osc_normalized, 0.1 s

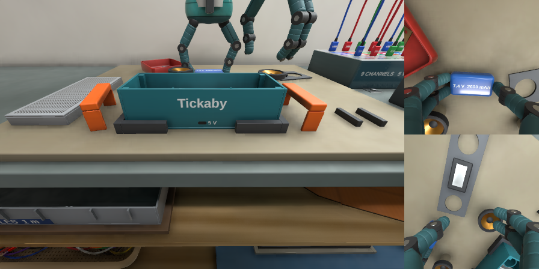R 545 -123 81, -1 0 -100, -82 -57 1, 67, tips 0 -43 145, 12 41 146, -12 41 147. L 590 -15 35, 0 -2 -100, 2 -100 2, 63, tips 0 40 145, 12 -39 147, -12 -39 147. Base. Head 0 33. Camera 191 0 118, 83 0 -55, 0 -100 0

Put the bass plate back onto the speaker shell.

[0.092, -0.077, -0.022, 0.000, -0.006, -0.152, -0.07, 0.000, 0.000, 0.000, 0.000, 0.000, 0.000, 0.000, 0.000, 0.000, 0.000, 0.000, 0.000, 0.000, 0.000, 0.000, 0.24, 0.000, 0.000, 0.000, 0.000, 0.000, 0.000, 0.000, 0.000, 0.000, 0.000, 0.000, 0.000, 0.000, 0.000]
